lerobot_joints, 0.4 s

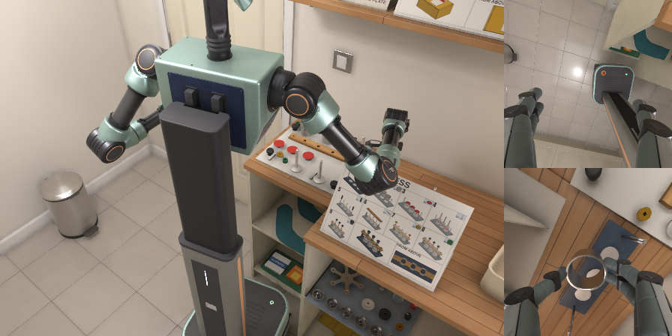R joints -2 45 97 45 -93 -15, 411 -459 130, 0 0 -100, 94 33 0, 51, tips 0 -37 145, 12 30 146, -12 31 146. L joints -39 26 138 20 -95 109, 214 282 127, 0 0 -100, 0 -100 0, 126, tips 0 75 145, 12 -74 147, -12 -74 147. Torso joints 931. Base. Camera -858 -541 1203, 67 33 -66, 42 -90 -3
{"right_j1.pos": -1.8, "right_j2.pos": 44.5, "right_j3.pos": 96.5, "right_j4.pos": 44.6, "right_j5.pos": -92.6, "right_j6.pos": -14.8, "right_grip.pos": 40, "right_thumb_x.pos": 0.0, "right_thumb_y.pos": -37.4, "right_thumb_z.pos": 145.1, "right_index_x.pos": 11.5, "right_index_y.pos": 29.5, "right_index_z.pos": 146.4, "right_middle_x.pos": -11.5, "right_middle_y.pos": 31.0, "right_middle_z.pos": 146.1, "left_j1.pos": -39.4, "left_j2.pos": 25.8, "left_j3.pos": 138.4, "left_j4.pos": 19.8, "left_j5.pos": -95.4, "left_j6.pos": 109.0, "left_grip.pos": 100, "left_thumb_x.pos": 0.0, "left_thumb_y.pos": 75.1, "left_thumb_z.pos": 145.4, "left_index_x.pos": 11.5, "left_index_y.pos": -74.1, "left_index_z.pos": 146.5, "left_middle_x.pos": -11.5, "left_middle_y.pos": -74.1, "left_middle_z.pos": 146.5, "t1.pos": 931.0, "forward.pos": 0.0, "left.pos": 0.0, "turn_left.pos": 0.0}

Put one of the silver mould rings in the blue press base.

{"right_j1.pos": 5.3, "right_j2.pos": 51.6, "right_j3.pos": 79.8, "right_j4.pos": 51.2, "right_j5.pos": -88.5, "right_j6.pos": -1.2, "right_grip.pos": 29, "right_thumb_x.pos": 0.0, "right_thumb_y.pos": -25.8, "right_thumb_z.pos": 143.2, "right_index_x.pos": 11.5, "right_index_y.pos": 21.5, "right_index_z.pos": 145.0, "right_middle_x.pos": -11.5, "right_middle_y.pos": 22.1, "right_middle_z.pos": 144.2, "left_j1.pos": -39.4, "left_j2.pos": 25.8, "left_j3.pos": 138.4, "left_j4.pos": 19.7, "left_j5.pos": -95.5, "left_j6.pos": 109.0, "left_grip.pos": 100, "left_thumb_x.pos": 0.0, "left_thumb_y.pos": 75.2, "left_thumb_z.pos": 145.4, "left_index_x.pos": 11.5, "left_index_y.pos": -74.1, "left_index_z.pos": 146.5, "left_middle_x.pos": -11.5, "left_middle_y.pos": -74.1, "left_middle_z.pos": 146.5, "t1.pos": 931.0, "forward.pos": -0.1, "left.pos": 0.1, "turn_left.pos": 0.0}
